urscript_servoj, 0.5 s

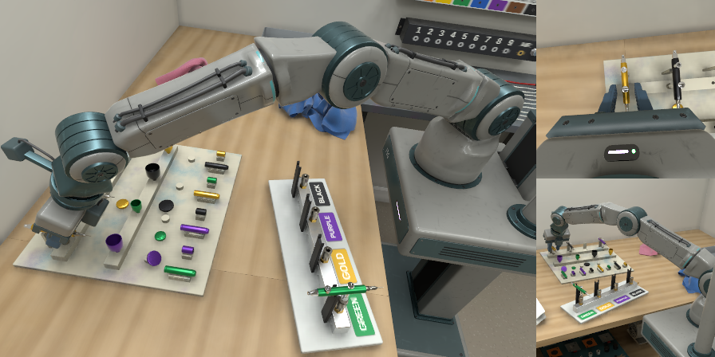R joints -30 66 1 42 -19 49 39, 778 354 856, 47 0 -88, 1 -100 0, 32. Torso joints 453. Base. Camera 441 654 1341, 3 -72 -70, -99 -13 9
servoj([-0.5169, 1.1489, 0.0170, 0.7325, -0.3361, 0.8513, 0.6812])
rq_move(182)
set_torso([0.453])
set_base([0.000, 0.000, 0.0000])

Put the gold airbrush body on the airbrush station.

rq_move(255)
set_base([0.000, 0.000, -0.0005])
